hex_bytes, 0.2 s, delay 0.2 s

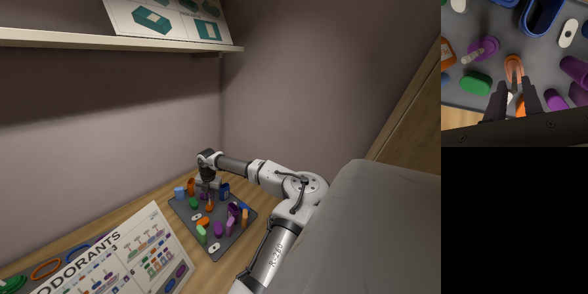R -53 560 485, 0 100 0, 96 0 -30, 22. Base. Head -42 31. Camera 651, 0 51 86, 100 0 0

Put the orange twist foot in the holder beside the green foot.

80280080A800800800CBF800800800800800
